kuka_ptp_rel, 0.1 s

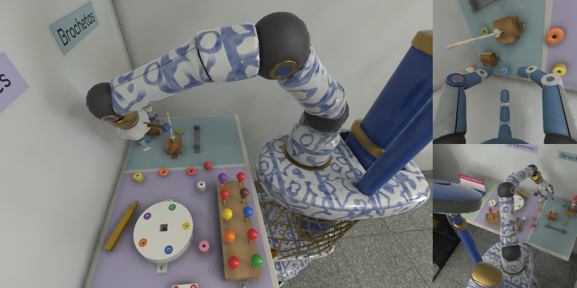R joints -34 43 -37 80 -10 64 -41, 597 -42 140, 3 -56 -83, 65 64 -40, 50, tips 0 -33 147, 29 16 147, -29 17 147. Torso joints 520. Base. Camera 398 449 576, -5 -70 -71, -100 6 0

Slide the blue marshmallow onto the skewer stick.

PTP_REL {A1 2.29, A2 0.57, A3 0.77, A4 -1.69, A5 2.34, A6 0.37, A7 0.47}
GRIP(50.2)
